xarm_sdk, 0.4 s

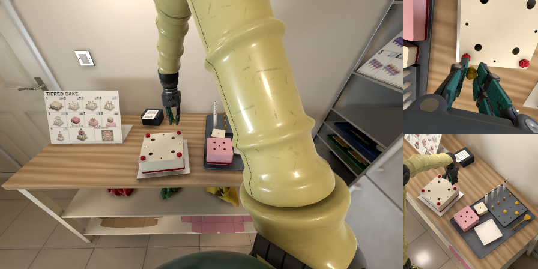R 741 -349 182, 0 0 -100, 66 75 0, 20. Base. Head -37 38. Camera 119 -53 615, 62 -48 -62, -61 -80 0
arm.set_servo_cartesian([741.0, -349.4, 181.9, -179.9, 0.0, 138.9])
arm.set_gripper_position(153)
base.move(0.0, 0.0, 0.0)
head.move(-37.3, 38.3)

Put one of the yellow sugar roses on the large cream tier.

arm.set_servo_cartesian([768.0, -287.3, 157.1, -180.3, -0.1, 138.9])
arm.set_gripper_position(80)
head.move(-37.2, 38.3)
